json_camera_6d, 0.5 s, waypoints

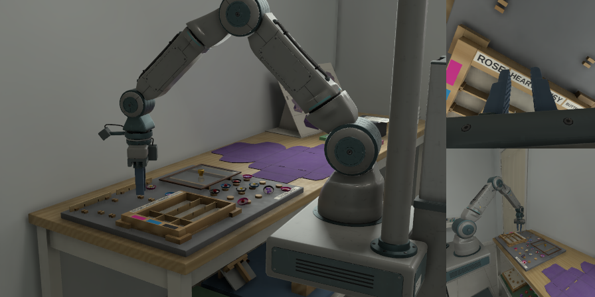R -211 102 1544, 0 97 24, -2 -24 97, 22. Base. Camera 1374, 0 -97 -25
{"arm": {"position": [-0.211, 0.102, 1.544], "rotation": [-1.000, 0.008, -0.016, -0.018, -0.244, 0.970], "gripper": 0.022}, "base": [0.000, 0.000, 0.000]}

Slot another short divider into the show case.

{"arm": {"position": [-0.291, 0.066, 1.604], "rotation": [-0.814, 0.144, -0.563, -0.581, -0.200, 0.789], "gripper": 0.022}, "base": [0.000, 0.000, -0.001]}
